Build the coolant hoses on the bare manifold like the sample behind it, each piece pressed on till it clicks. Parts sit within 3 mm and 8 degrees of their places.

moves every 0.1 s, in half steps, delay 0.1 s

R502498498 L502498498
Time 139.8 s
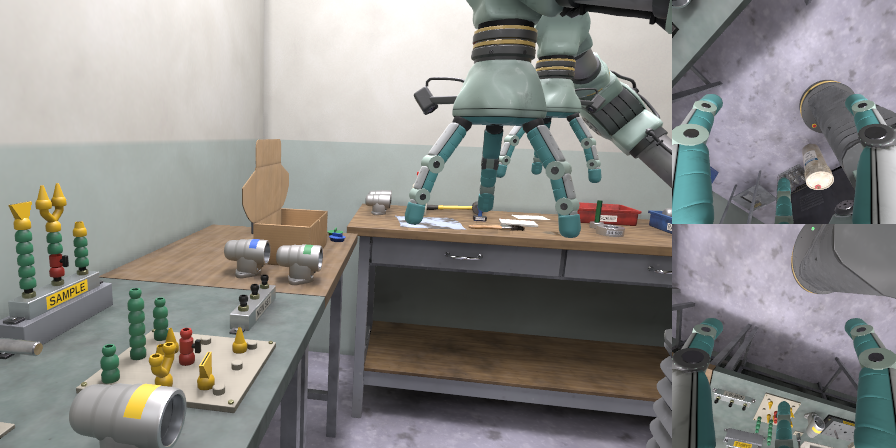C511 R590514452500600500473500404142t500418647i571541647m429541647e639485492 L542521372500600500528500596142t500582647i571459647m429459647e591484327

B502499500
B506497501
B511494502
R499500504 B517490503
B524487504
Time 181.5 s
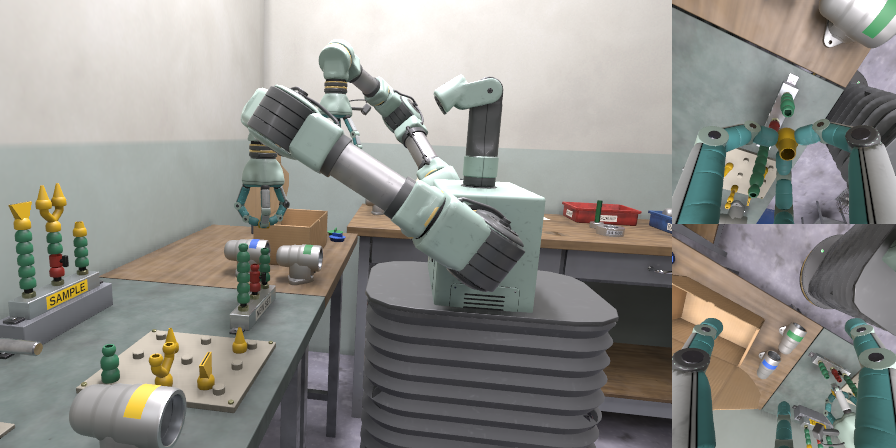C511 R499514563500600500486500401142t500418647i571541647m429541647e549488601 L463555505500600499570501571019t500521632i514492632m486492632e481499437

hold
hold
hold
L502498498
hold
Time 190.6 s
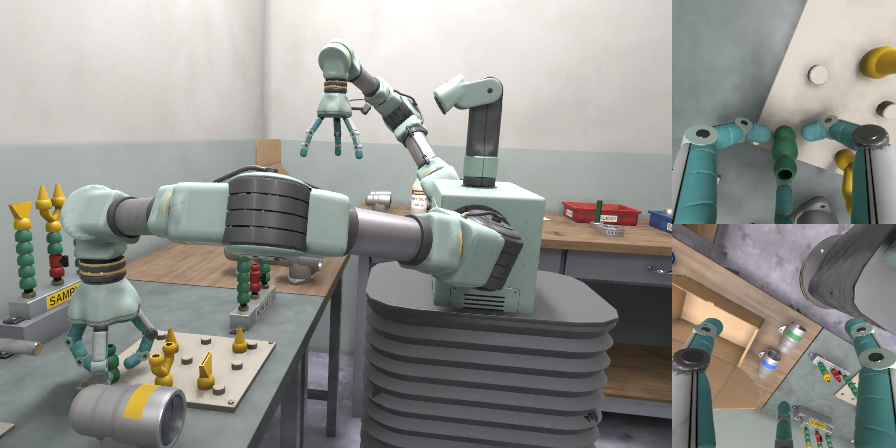C511 R499514563500600500486500401142t500418647i571541647m429541647e549488601 L420593412500600500570500572035t500529632i521488633m479488633e483525382

Li496503500m504503500
L502498498t500495500i496503500m504503500
Lt500496500i496503500m504503500
L502494498t500496500i495503500m505503500
L504476501t500496500i495503500m505502500
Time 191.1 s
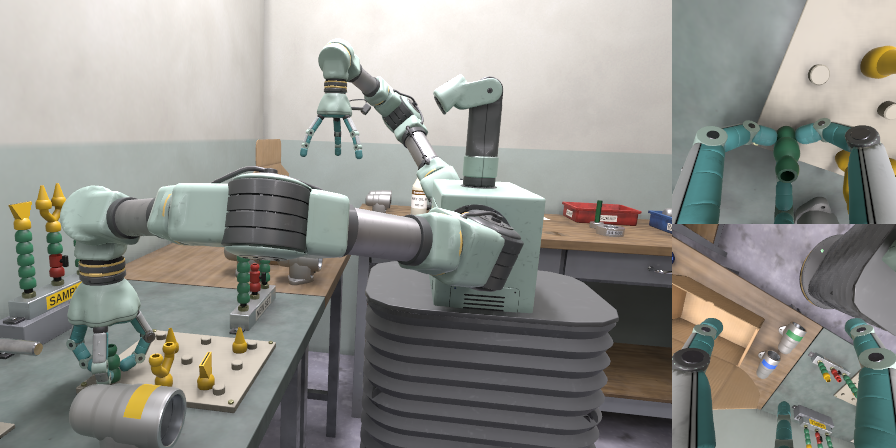C511 R499514563500600500486500401142t500418647i571541647m429541647e549488601 L420593412500600500570500572021t500522633i515492633m485492633e483526381

L507456508t500500499i498501499m501501499
L518428531t500489493i485509487m515508487
L533410556t500480485i474515472m526515473
L546402580500498500500t500473478i468518461m532518461
L553402594500496500500i469518462
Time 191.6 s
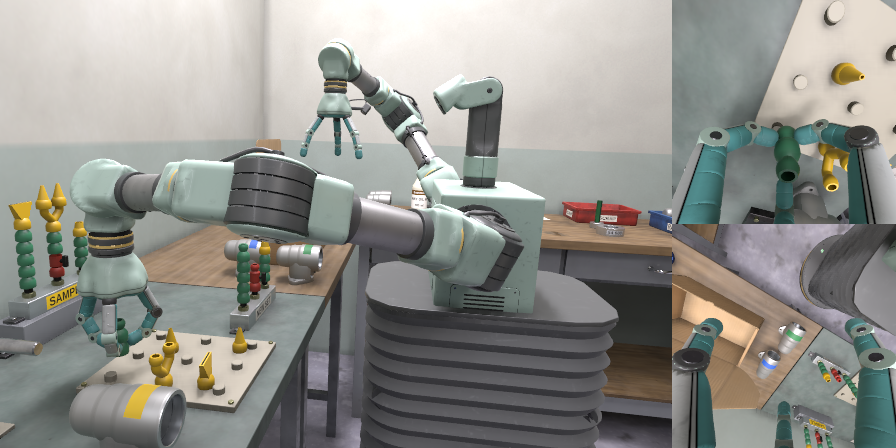C511 R499514563500600500486500401142t500418647i571541647m429541647e549488601 L422582417500600501570500572019t500521632i513492633m485493633e484520382

L557408603500494500500m534517460
L558414607i471519463
L560418609500496500500
L562422610500496500500
L563426612500494500500
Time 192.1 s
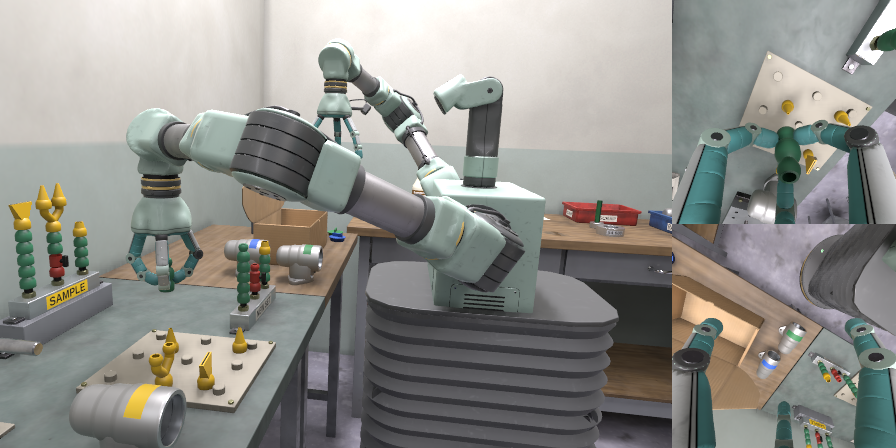C511 R499514563500600500486500401142t500418647i571541647m429541647e549488601 L433564438499600500567500574019t500520633i512491633m484493633e486509389

L565430615
L564436617500494498500
L566442619
L568452619500494498500
L569464622
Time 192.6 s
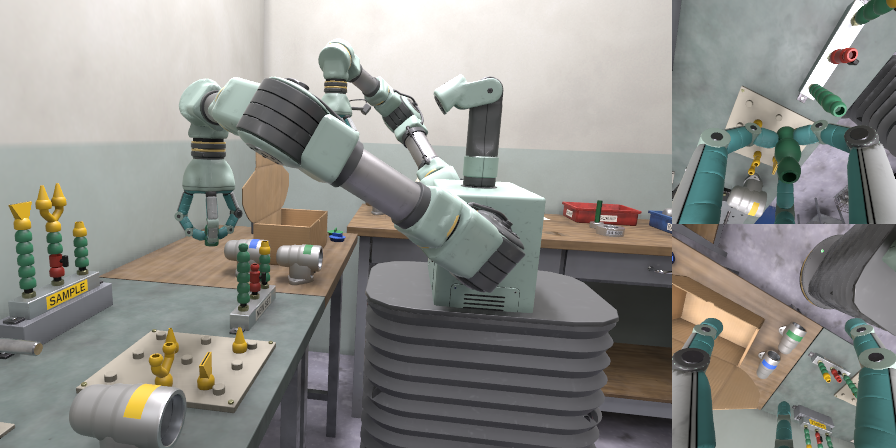C511 R499514563500600500486500401142t500418647i571541647m429541647e549488601 L446551462500600500565500576019t500520633i512491633m484493633e485499402

L569484622500496500500
L566510617500496500500
L553550594i471520463m534516459
L539580566
L521590533
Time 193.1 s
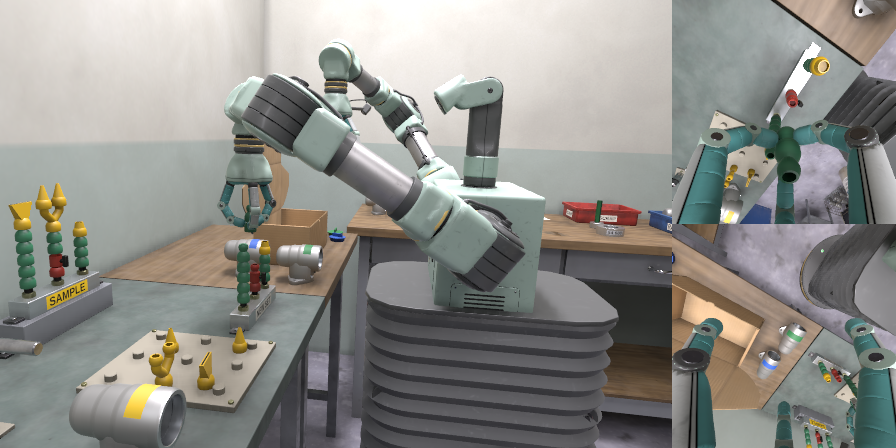C511 R499514563500600500486500401142t500418647i571541647m429541647e549488601 L459552486500600499562501578019t500520633i512491633m484493633e483496419

L512578513
L504548501
hold
L502504498502500500500
hold
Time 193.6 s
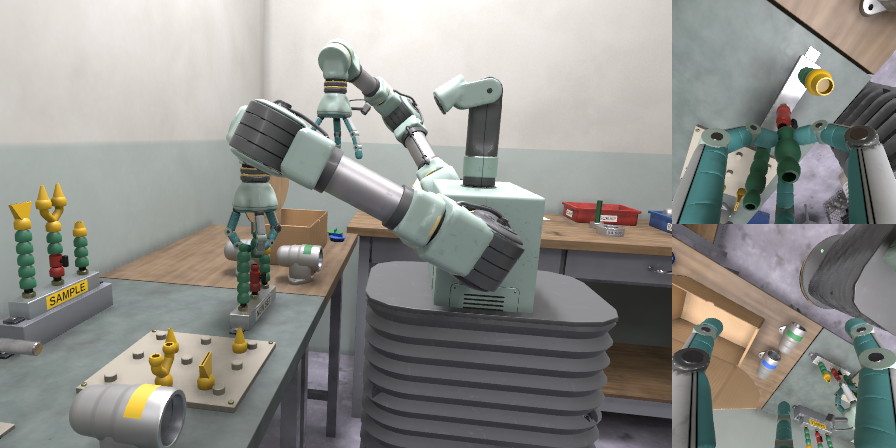C511 R499514563500600500486500401142t500418647i571541647m429541647e549488601 L460565489500600500562500578019t500520633i512491633m484493633e478504421

hold
Li472521463m535515459
hold
hold
hold
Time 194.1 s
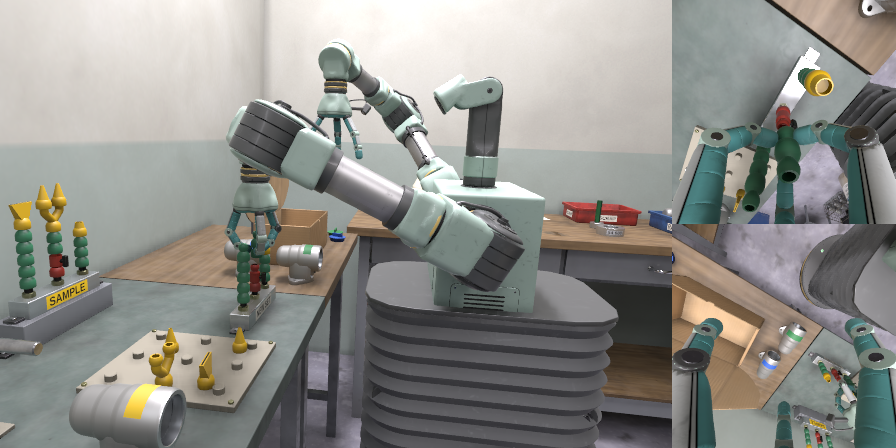C511 R499514563500600500486500401142t500418647i571541647m429541647e549488601 L461565489500600500562500578019t500520633i512491633m485493633e478504421

hold
L501498494
hold
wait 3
L499508496
L495518495
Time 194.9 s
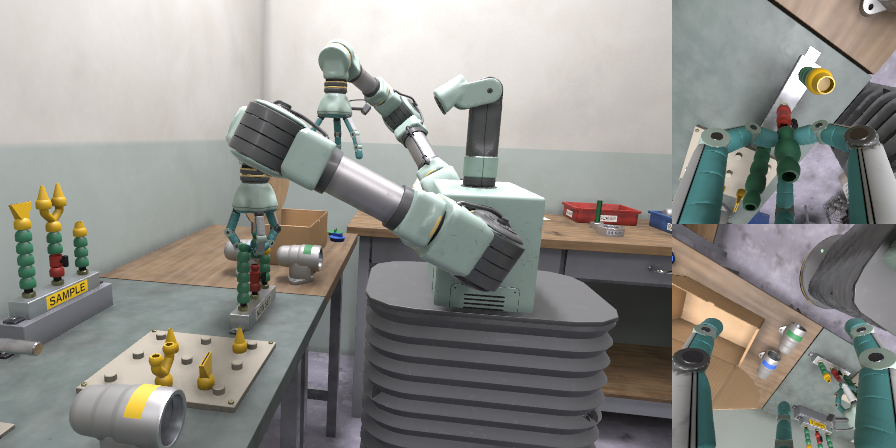C511 R499514563500600500486500401142t500418647i571541647m429541647e549488601 L460565489500600500562500578019t500520633i512491633m485493633e478504421

L495526495
L497528495
L500528498
L502528498500500500500
L502528498i472522463m535514458
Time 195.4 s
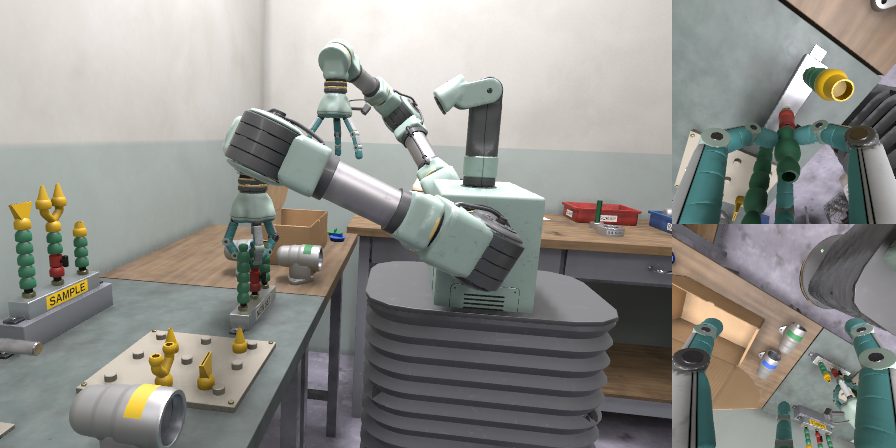C511 R499514563500600500486500401142t500418647i571541647m429541647e549488601 L460570489500600500562500578019t500520633i512491633m485493633e477507420

L503528497
L501530496
L501536496i470519462m533518461
L501538496
hold
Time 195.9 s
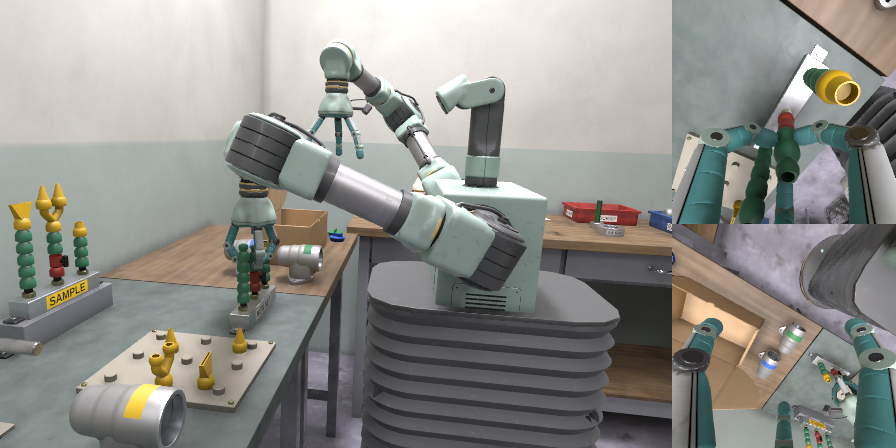C511 R500514563500600500486500401142t500418647i571541647m429541647e549488601 L460572489500600501562500578019t500520632i513491632m484492632e476509420

L501524496i470519463m533518463
L501512496
L501500496
L501492496
L501490496
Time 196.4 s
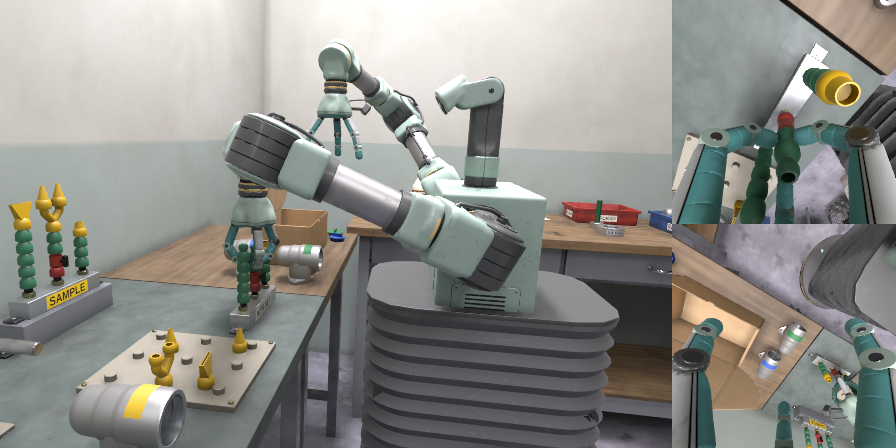C511 R499515563500600500486500401142t500418647i571541647m429541647e548488601 L460572489501600500563499578019t500520632i512491632m484492633e476509420

hold
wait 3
L501494496t500479485i475516473m528515473
Lt500492496i489507493m512506493
L501478496t500501500i501500500m499500500
L501456496t500502500i502499500m498499500
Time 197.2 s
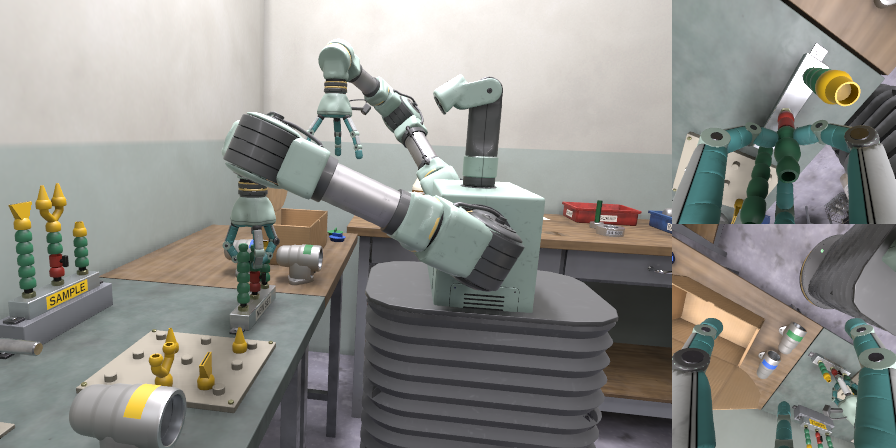C511 R499514563500600500486500401142t500418647i571541647m429541647e549488601 L460572489501600500563500578019t500520633i512491633m485493633e476508420

L500422490t500503499i503498500m497498500
L498394479t500503498i503497499m497498499
L492390451t500510498i512494499m490493499
L484400425t500512504i516492504m486491504
L478426397t500509504
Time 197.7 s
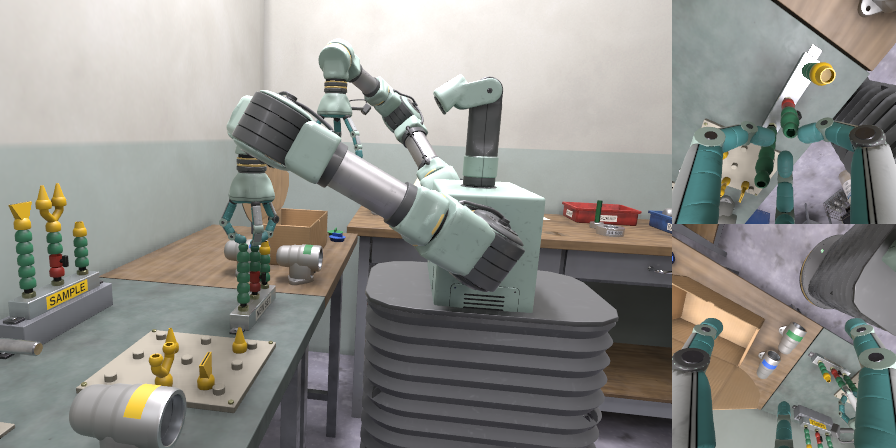C511 R499514563500600500486500401142t500418647i571541647m429541647e549488601 L459557486500600500562500578030t500527632i517488633m480490633e481500419

L473450379
L472474369m498498501
L471492364
L471506364
L470518366
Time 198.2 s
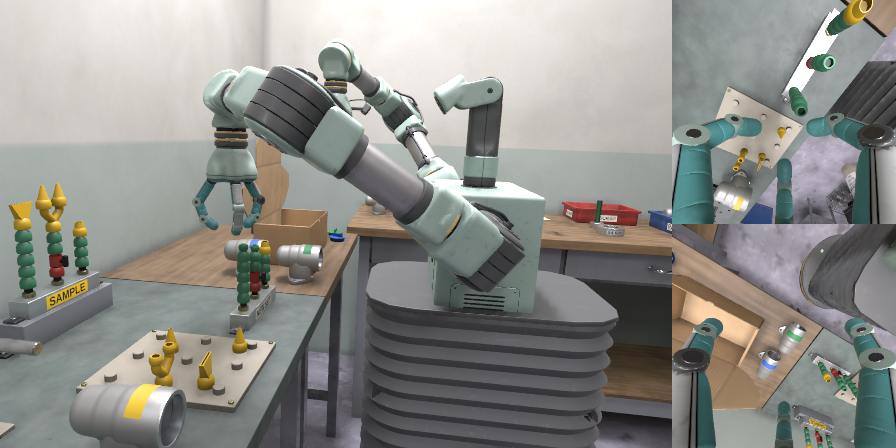C511 R499514563500600500486500401142t500418647i571541647m429541647e549488601 L453547463500600500562499578055t500535636i530482637m469482637e488496401

L472528369
L471536371
L473544373
L472552375
L473562379
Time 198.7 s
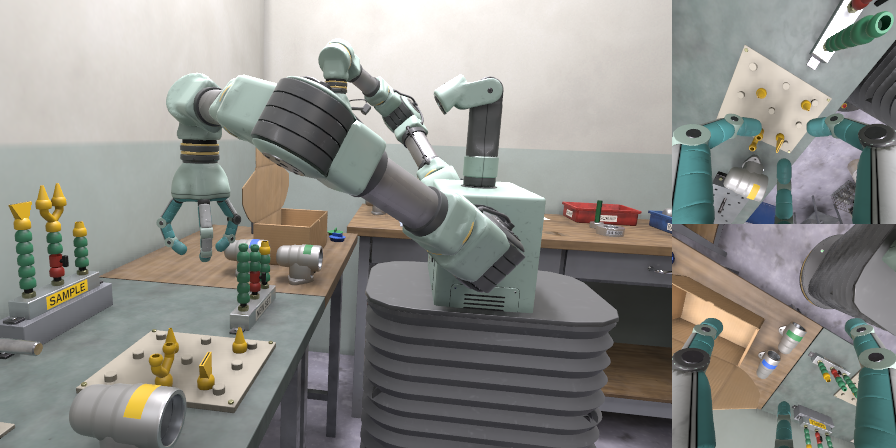C511 R499514563500600500486500401142t500418647i571541647m429541647e549488601 L447553436500600500562499578055t500535636i531482637m469482637e493501383

L474570386
L477580399
L480584414
L489580438
L494566462500500502500
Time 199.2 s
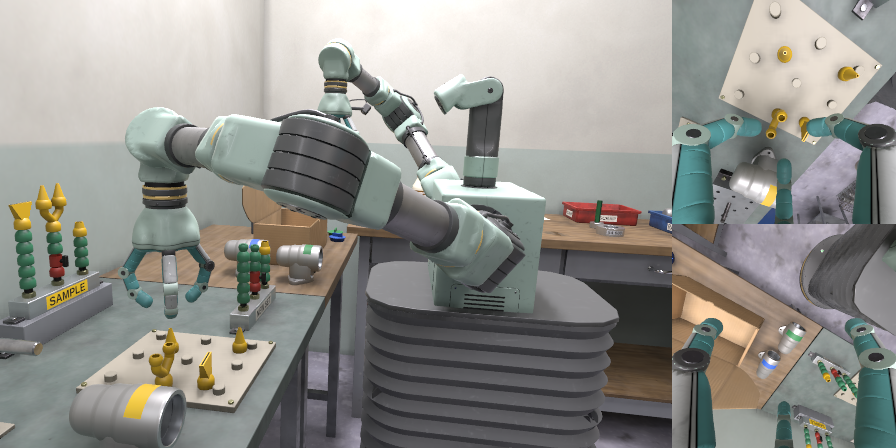C511 R499514563500600500486500401142t500418647i571541647m429541647e549488601 L442568413501600500562499578055t500535636i531482637m469482637e497512370

L500542484
hold
hold
hold
hold
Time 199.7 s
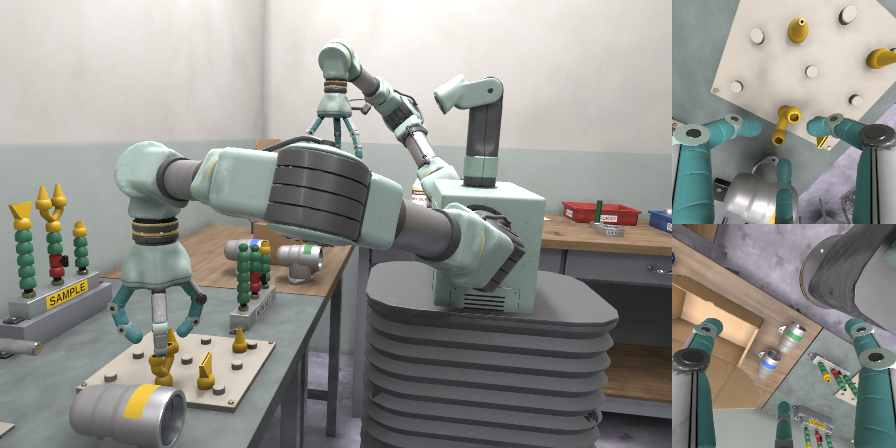C511 R499514563500600500486500401142t500418647i571541647m429541647e549488601 L441577408500600500562500578055t500535636i531482637m469482637e498517366

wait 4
L503496503
hold
hold
L502496502
hold
hold
L502498500
L502508500
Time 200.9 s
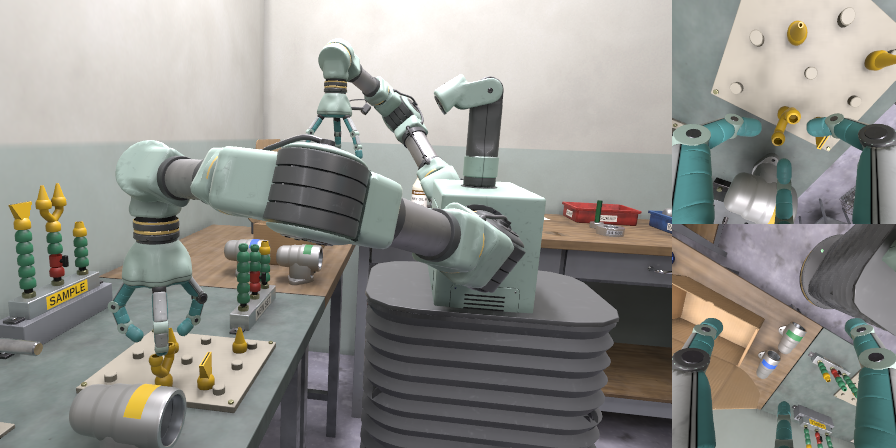C511 R499514563500600500486500401142t500418647i571541647m429541647e549488601 L440577408500600500562500578055t500535636i531482637m469482637e498517367

L502522500
L504542501
L504556501
L504562501
L502562500
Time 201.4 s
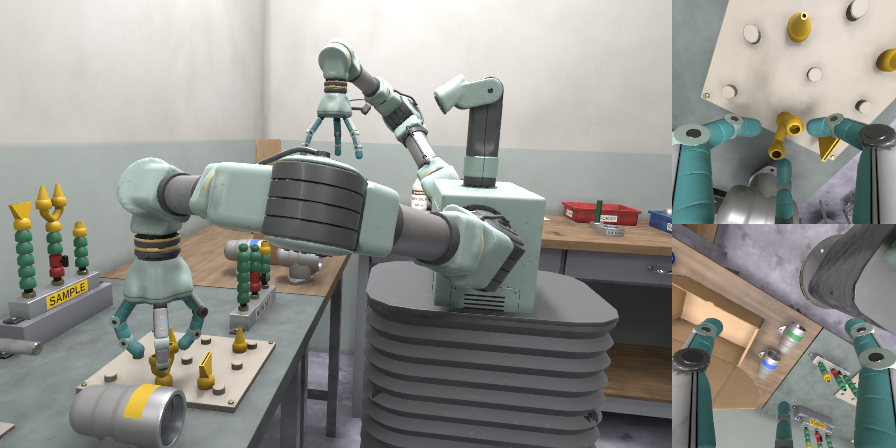C511 R499514563500600500486500401142t500418647i571541647m429541647e549488601 L441584409500600500562500578055t500535636i531482637m469482637e497520366

L502550500
L502532500
L502516500
L502504500
hold
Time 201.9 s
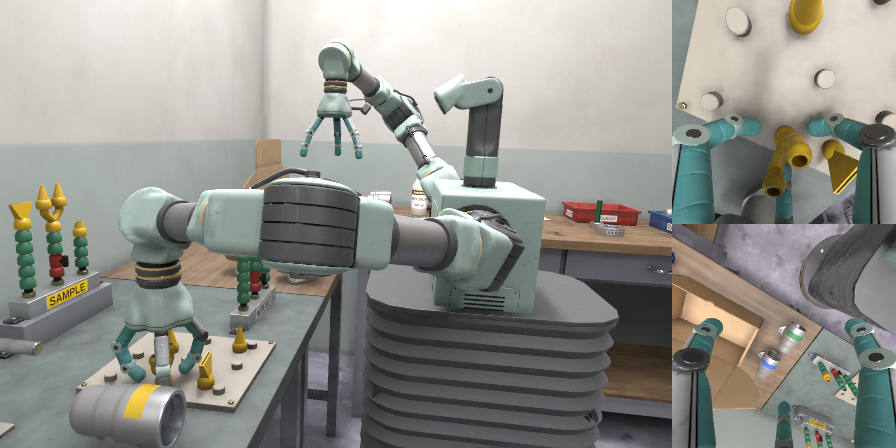C511 R499514563500600500486500401142t500418647i571541647m429541647e549488601 L441593409500600500562500578055t500535636i531482637m469482637e496525365

hold
L502502500t500498499i497502495m504502495
L502506500t500493497i496503496
L502508500t500494497m504502497
Lt500497498i496502499m504502499
L502502498t500500499m505503500
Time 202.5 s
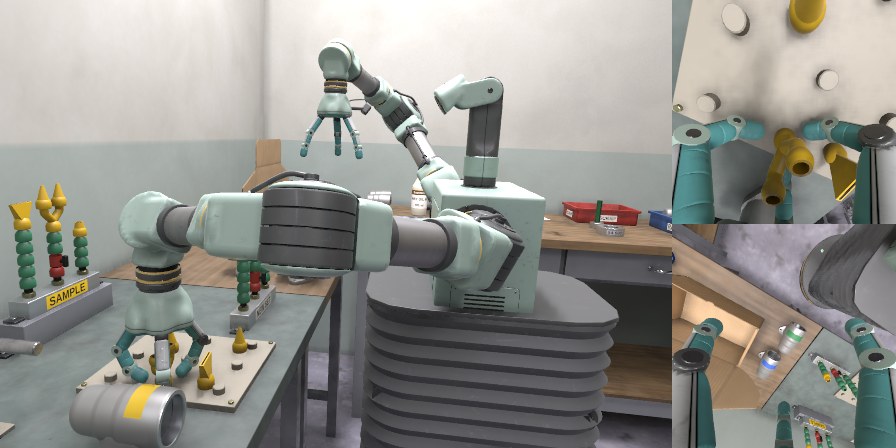C511 R499514563500600500486500401142t500418647i571541647m429541647e549488601 L441594409500600500562500578045t500530633i527485633m473484633e496525365

Li495503500
Lt500499500i495503500m504503500
Lt500498500m504503500
Lt500497500i495503500m505502500
Lt500494500i495503500m505502500
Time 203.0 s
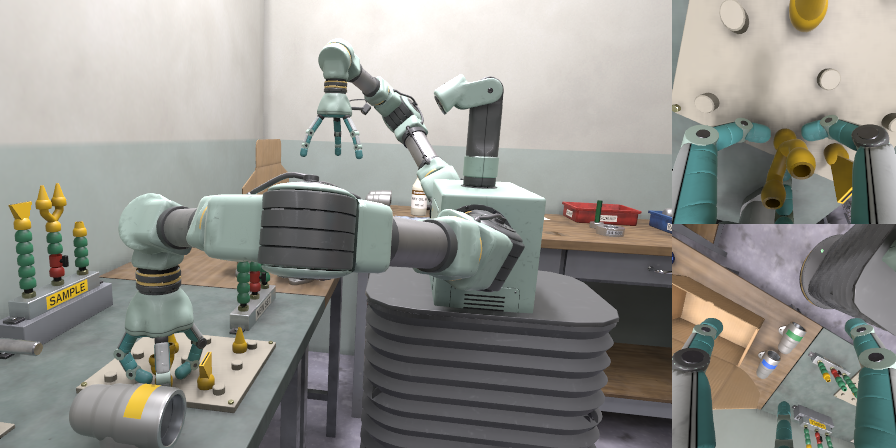C511 R499514563500600500486500401142t500418647i571541647m429541647e549488601 L441595408500600500562500578035t500529633i521488633m479489633e496526365

Li495503500m505502500
L502494500t500495500i495503500m504503500
L503480503t500496500i495503500m504503500
L504460509t500496500i495503500m505503500
L511438533t500495497i492504495m508504495
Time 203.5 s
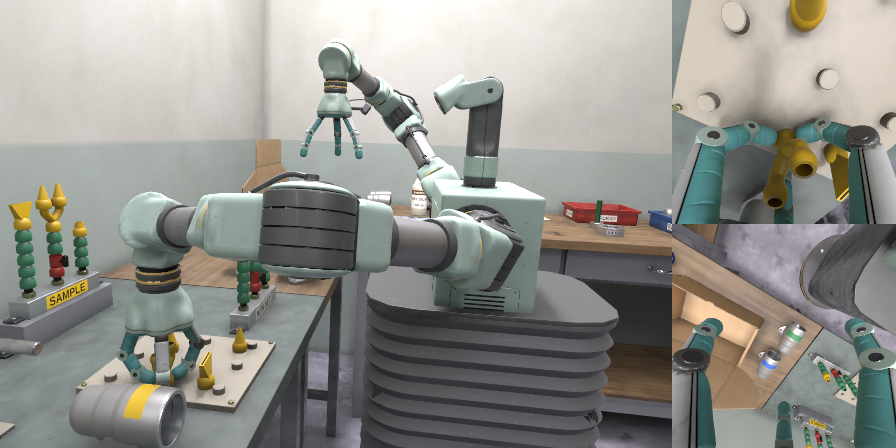C511 R499514563500600500486500401142t500418647i571541647m429541647e549488601 L441594409500600500562500578022t500522633i515491634m485491633e496525365

L517424561t500485489i479512481m521512481
L524414585t500476480i471517465m529517466
L526410598t500474479i469518462m531518462
L527410602
L528412605t500475480
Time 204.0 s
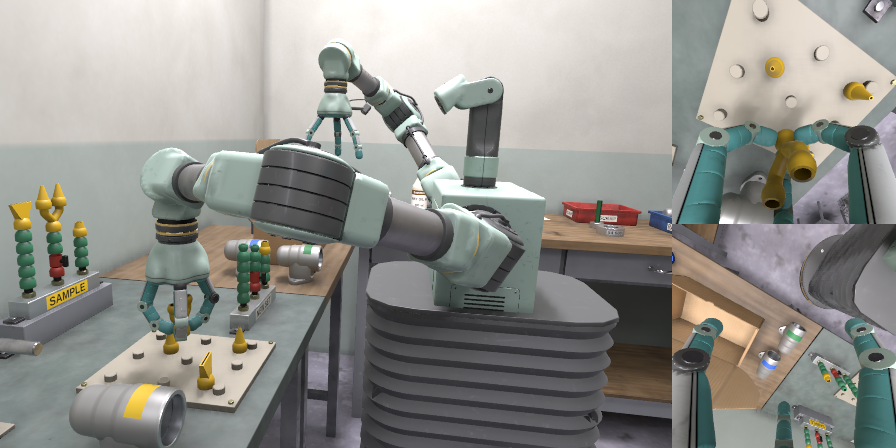C511 R499514563500600500486500401142t500418647i571541647m429541647e549488601 L444578422500600500562500578020t500520632i514492633m486491633e494517371

L530414607
L530416607
L531420609
L531422611
L530426613
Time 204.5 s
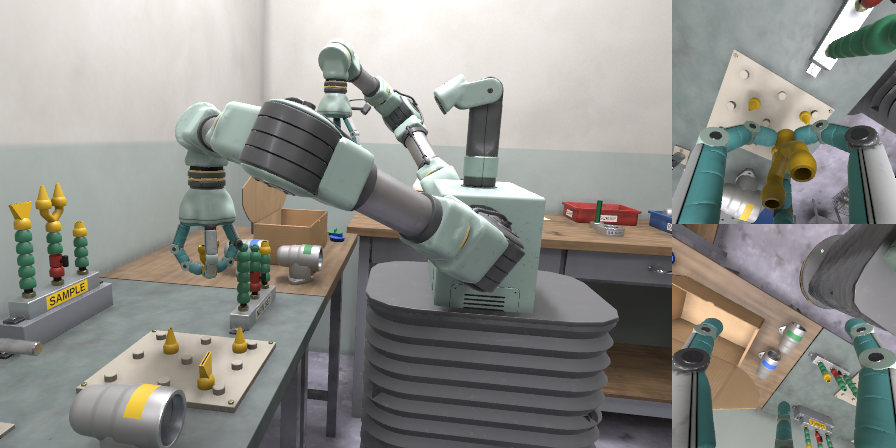C511 R499514563500600500486500401142t500418647i571541647m429541647e549488601 L449561444500600500562500578020t500520632i514491633m486491633e489506384

L530428613
L532434616
L533442618
L534456624
L534474624
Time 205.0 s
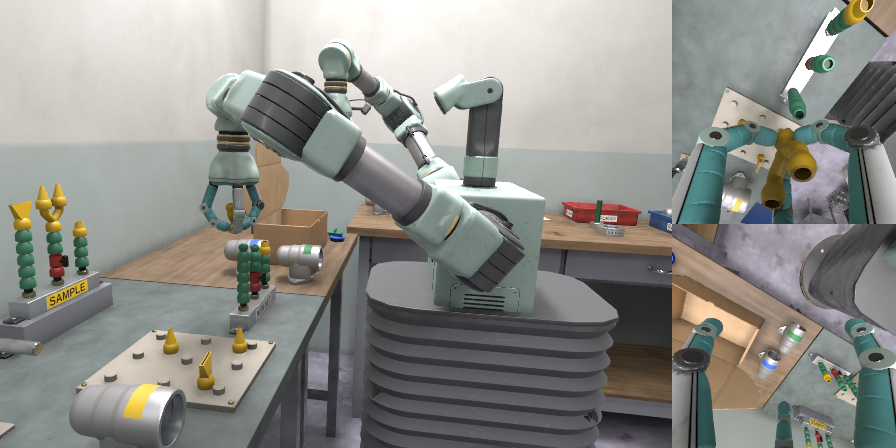C511 R499514563500600500486500401142t500418647i571541647m429541647e549488601 L455548469500600500562500578020t500520632i514491633m486491633e486497403

L531506611
L523536589
L517556555
L510558527
L507540508
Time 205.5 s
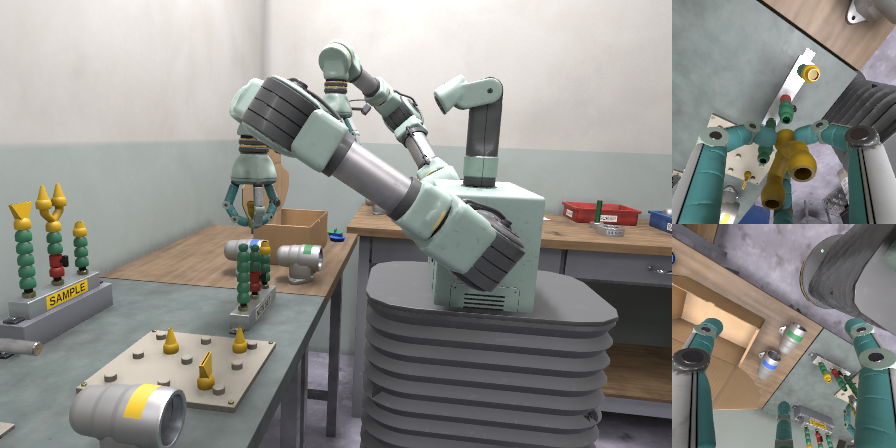C511 R499514563500600500486500401142t500418647i571541647m429541647e549488601 L460552489500600500562500578020t500520632i514491633m486491633e483496421

hold
L502504498
hold
hold
hold
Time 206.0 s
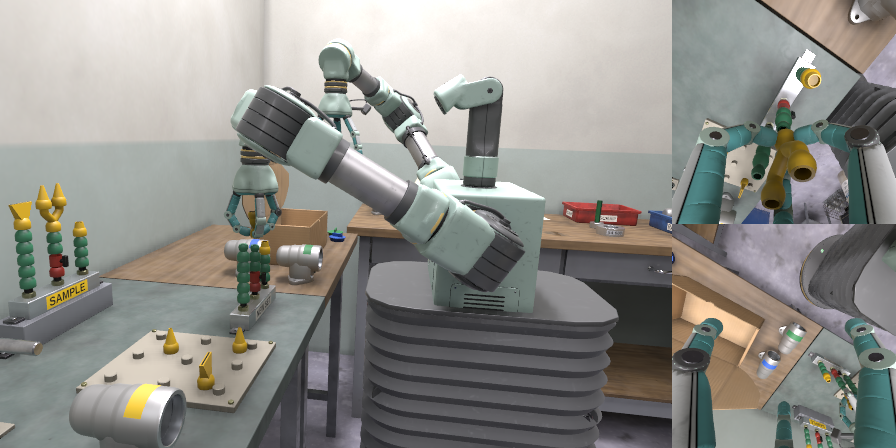C511 R499514563500600500486500401142t500418647i571541647m429541647e549488601 L460556489500600500562500578020t500520632i514491633m486491633e481500422

hold
hold
hold
L503498495
L501498494
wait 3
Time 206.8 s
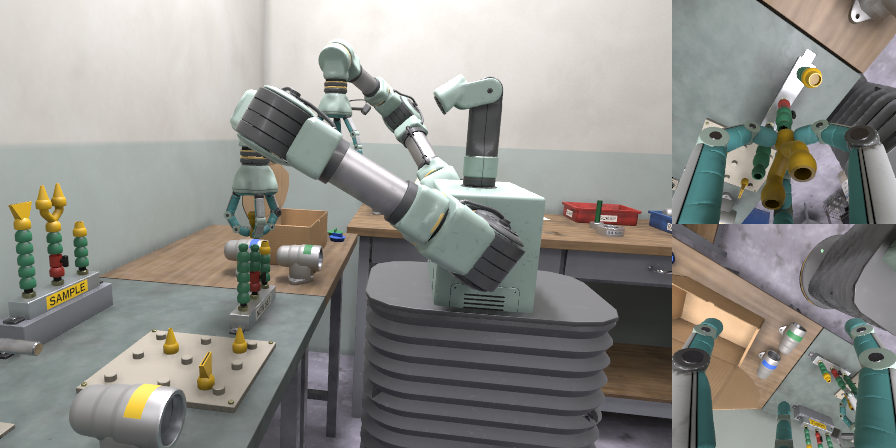C511 R499514563500600500486500401142t500418647i571541647m429541647e549488601 L460556489500600500562500578020t500520632i514491633m486491633e481500421

L501508496498498500500
L499518494498496502500
L499526494498494502500
L499528494
L501528496i469518461m530520461
L503528497
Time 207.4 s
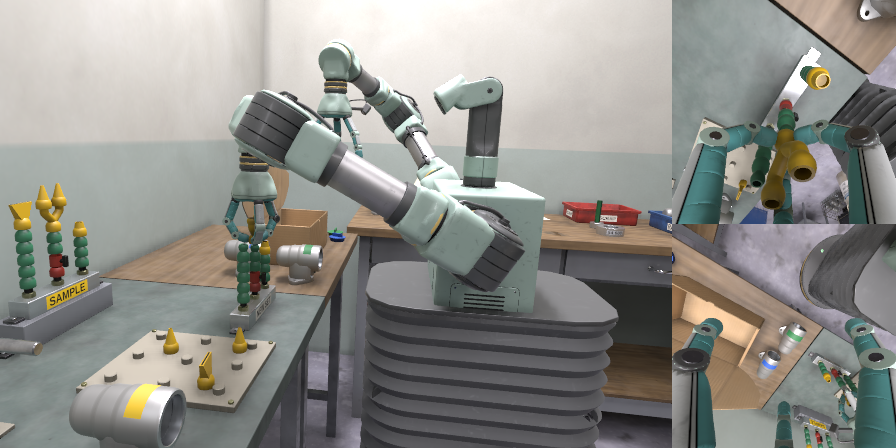C511 R499514563500600500486500401142t500418647i571541647m429541647e549488601 L460560488499600499560501580020t500520632i514491633m486491633e480501421

L502528498
L503528497
L503530497
L501536496i469518463m531519464
L501536496
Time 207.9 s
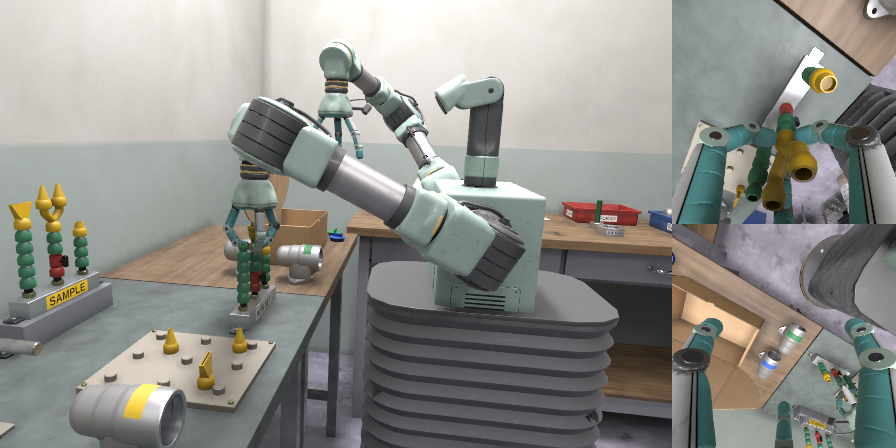C511 R500514563500600500486500401142t500418647i571541647m429541647e549488601 L460563489499600500560501580020t500520632i514491632m486491632e479504421

hold
L501524496
L501512496
L501500496
L503490497
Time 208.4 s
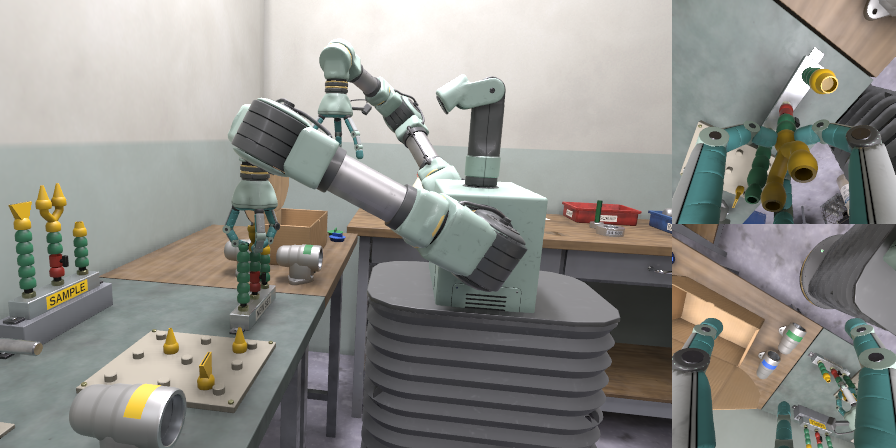C511 R500514563500600500486500401142t500418647i571541647m429541647e548488601 L460563489499600500560501580020t500521631i514491632m486491632e478504421

L503490497
L503490497
hold
hold
hold
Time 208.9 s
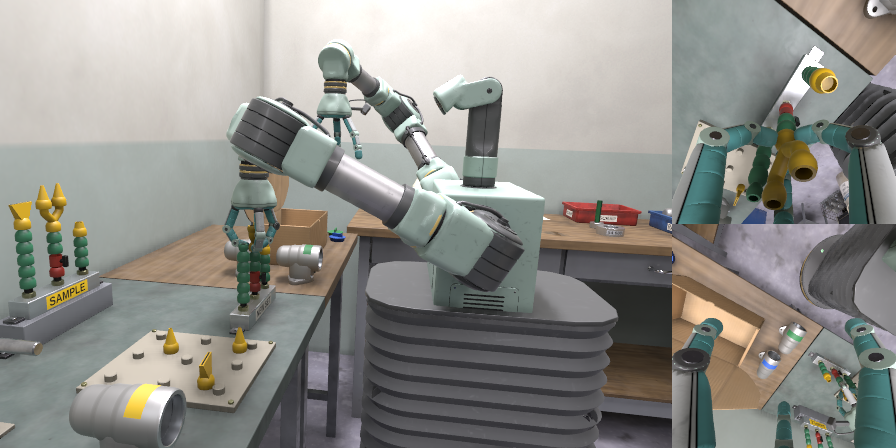C511 R499514563500600500486500401142t500418647i571541647m429541647e549488601 L460563489500600499560501580020t500521632i514492633m486491633e479503421

hold
L503494497t500486491i481511484m519511484
Lt500500499i499500500m501500500
L503478497t500502500i501499500m499499500
L503454497t500503500i502498500m498499500
L503420497t500503499i503498499m497498499
L501396496t500506499i508496500m492496499
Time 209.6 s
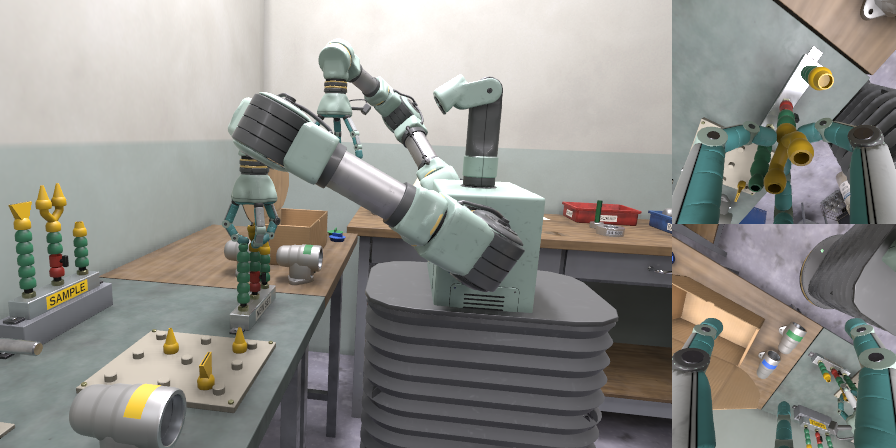C511 R499514563500600500486500401142t500418647i571541647m429541647e549488601 L460560488500600499560501580026t500525633i515491633m483489635e480502421

L496386491t500511501i515492503m487492500
L488402479t500515506i514493504m485490502
L473444445t500507504m490494504
L458484413t500501502m497499502
L447520388500502500500t500496500m502501501
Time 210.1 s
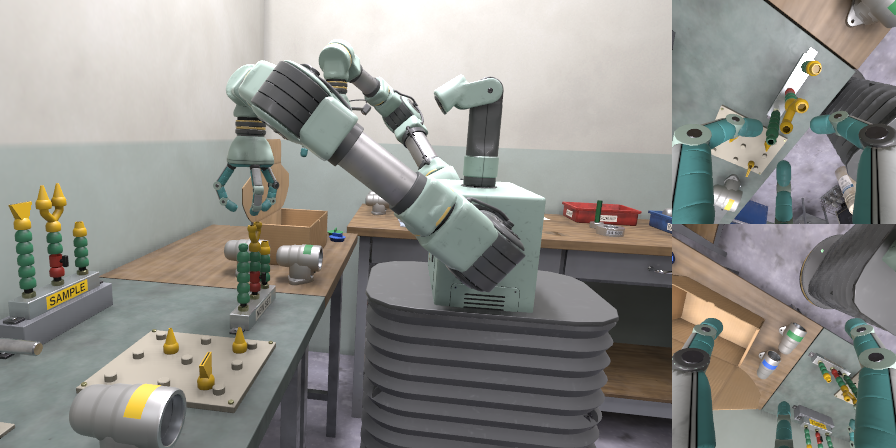C511 R499514564500600500486500401142t500418647i571541647m429541647e549488601 L458541484499600499560501580059t500539638i530483637m467480637e486491421

L445540379
L446554382
L447562386500502500500
L448570390
L450576393
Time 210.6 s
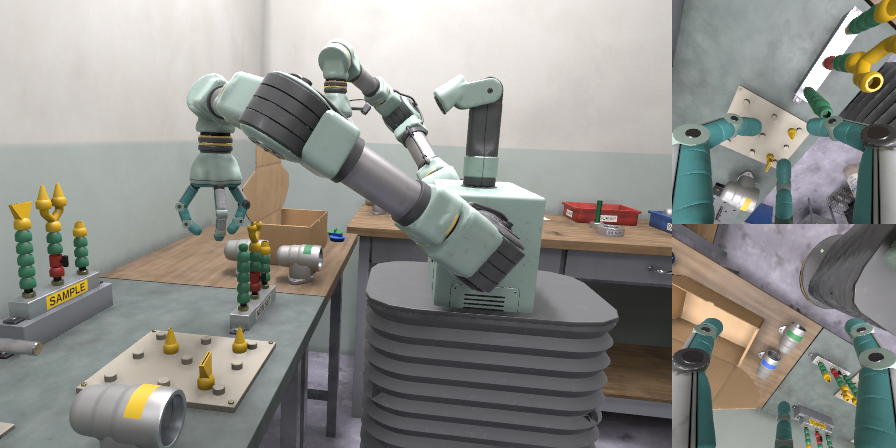C511 R499514563500600500486500401142t500418647i571541647m429541647e549488601 L446551460499600499561501579056t500536638i531482637m469482637e486497404

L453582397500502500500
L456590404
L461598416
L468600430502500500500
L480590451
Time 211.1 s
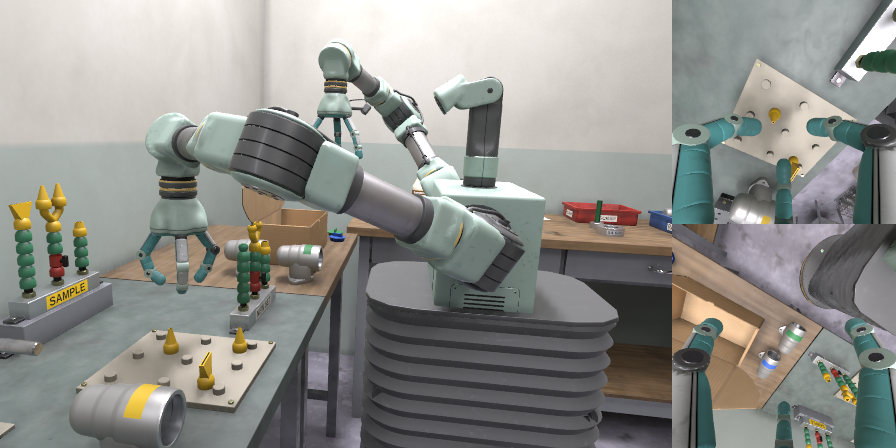C511 R499514563500600500486500401142t500418647i571541647m429541647e549488601 L436569440500600500562500579056t500536638i531482637m469482637e485509390

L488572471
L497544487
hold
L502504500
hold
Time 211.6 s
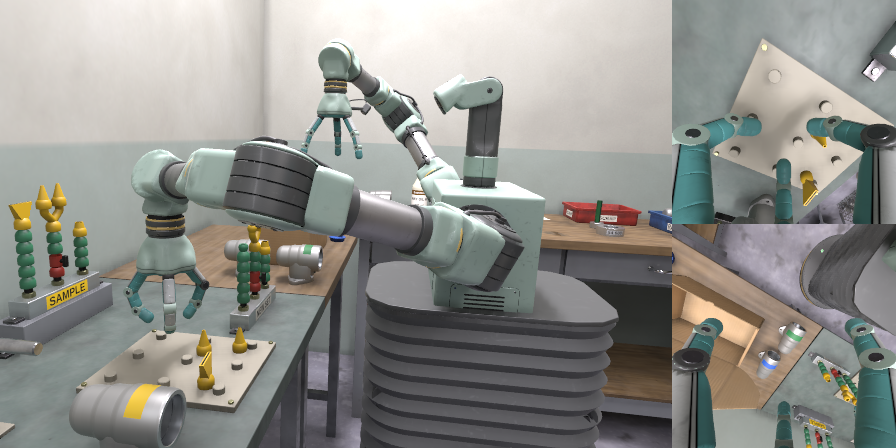C511 R499514563500600500486500401142t500418647i571541647m429541647e549488601 L434581435500600500562500579056t500536638i531482637m469482637e484517385

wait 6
L502496500
hold
hold
L514488501
L531482499
L558480498
L579488497
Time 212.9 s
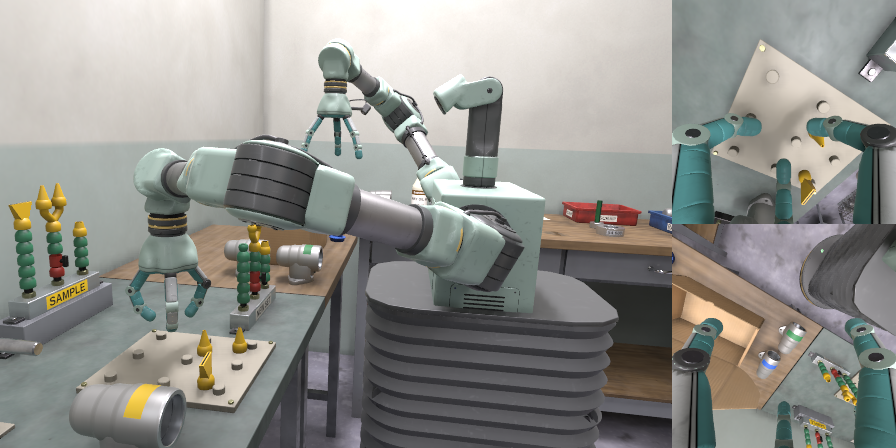C511 R499514563500600500486500401142t500418647i571541647m429541647e549488601 L435580436500600500562500579056t500536638i531482637m469482637e484517384

L577502496
L560514497
L535514498
hold
hold
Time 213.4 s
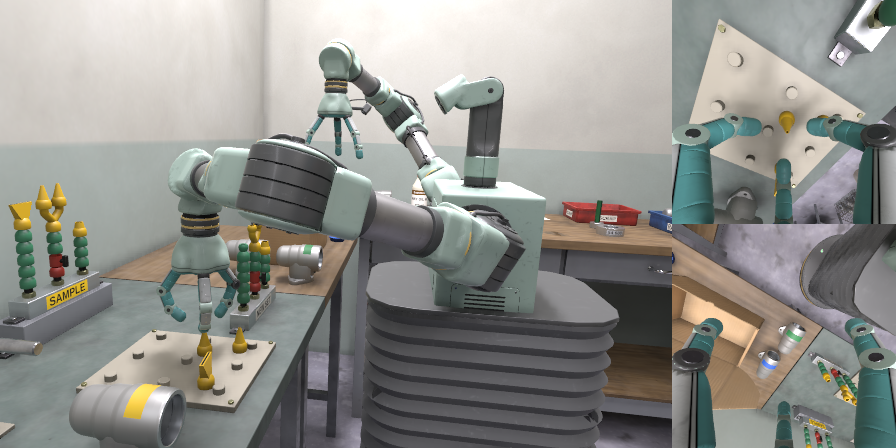C511 R499514563500600500486500401142t500418647i571541647m429541647e549488601 L448581435499600500562500579056t500536638i531482637m469482637e489517377

hold
hold
hold
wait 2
L502522498t500496496i496502496m504503496
L502546498t500496495
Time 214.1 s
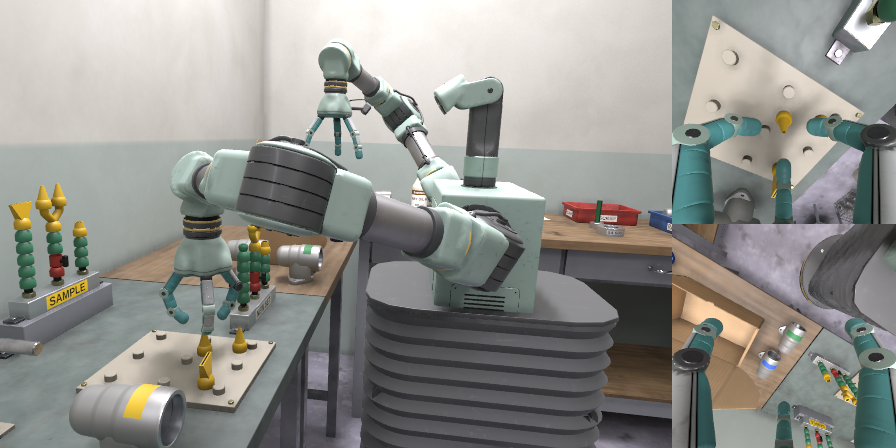C511 R499514563500600500486500401142t500418647i571541647m429541647e549488601 L449581435500600500562500579055t500536637i531482637m469482637e489517377

L503564497i496502497m504503496
L501564496t500498498i496502498m504502498
L500548498i497502499
L502530498t500498500i495503500m505502500
L502514500t500498500m504502500
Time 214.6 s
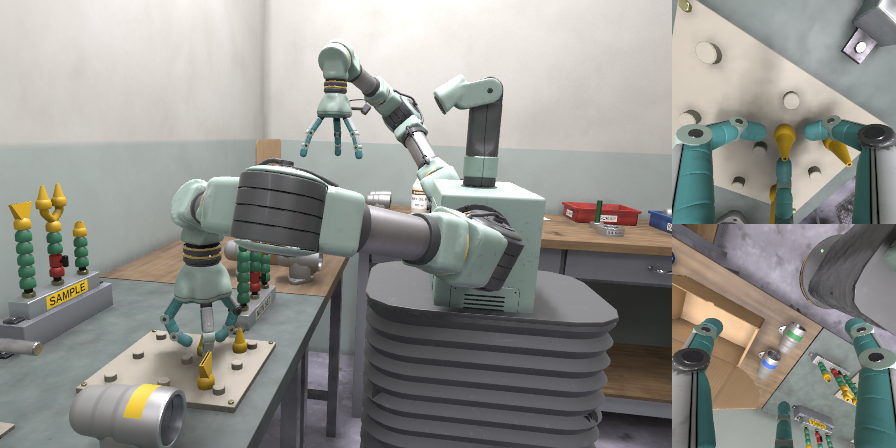C511 R499514563500600500486500401142t500418647i571541647m429541647e549488601 L449593435500600500562500579043t500531632i525486632m475486633e487523376

Lt500497500i496502500m504503500
Li495503500m504503500
Lt500494500m504503500
Li496503500m504502500
Lt500495500i495503500m504502500
